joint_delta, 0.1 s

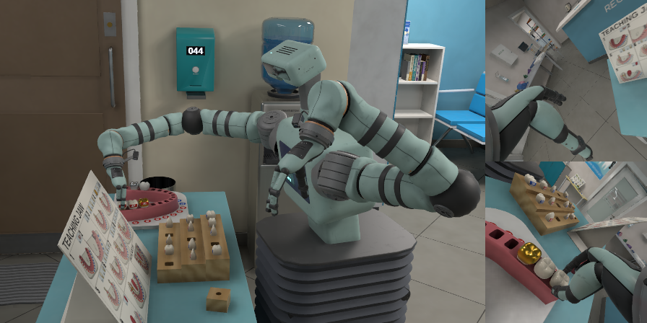R joints 79 66 -71 66 -76 89 70, 575 -295 71, 0 0 -100, -4 100 0, 14, tips 13 20 104, 13 56 105, 6 38 52. L joints 122 132 -67 127 139 -123 93, 318 448 360, 0 -1 -100, -86 -50 0, 81, tips 13 10 103, 18 -89 104, 3 -90 105. Torso joints 184. Base. Camera 669 1290 736, -28 -91 -32, -96 28 3

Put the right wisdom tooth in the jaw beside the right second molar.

R496497500495500496497486t500514497i502486496m500500500 B500500500
